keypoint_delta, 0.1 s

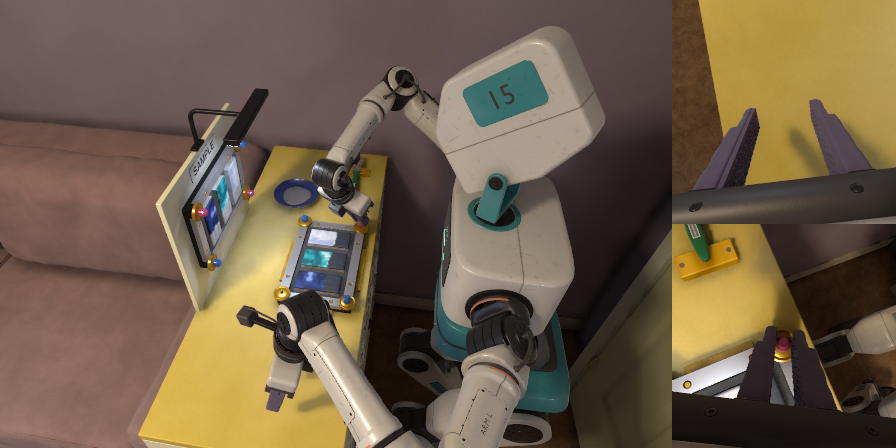R 64 820 872, 31 87 38, 77 1 -64, 17. L -111 801 390, -24 97 4, 17 0 99, 56. Base. Camera 884, 0 69 72, 100 0 0

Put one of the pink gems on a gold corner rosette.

R500508500513499490488499512 L500500500 B500500500
